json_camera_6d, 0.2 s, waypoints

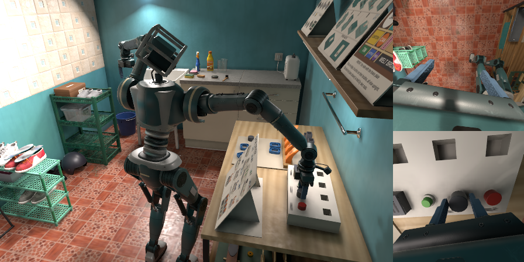R 472 274 1227, 3 90 43, -13 43 -89, 50. L -463 -365 1871, 2 90 43, 87 19 -45, 110. Base. Camera 870, -3 -90 -43
{"right": {"position": [0.472, 0.274, 1.227], "rotation": [0.991, 0.031, -0.132, -0.132, 0.427, -0.894], "gripper": 0.050}, "left": {"position": [-0.463, -0.365, 1.871], "rotation": [0.487, -0.384, 0.784, 0.873, 0.190, -0.449], "gripper": 0.110}, "base": [0.000, 0.000, 0.000]}

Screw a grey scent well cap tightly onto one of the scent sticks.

{"right": {"position": [0.471, 0.274, 1.227], "rotation": [0.992, 0.028, -0.123, -0.123, 0.430, -0.894], "gripper": 0.050}, "left": {"position": [-0.463, -0.365, 1.870], "rotation": [0.487, -0.384, 0.784, 0.873, 0.190, -0.449], "gripper": 0.110}, "base": [0.000, 0.000, 0.000]}
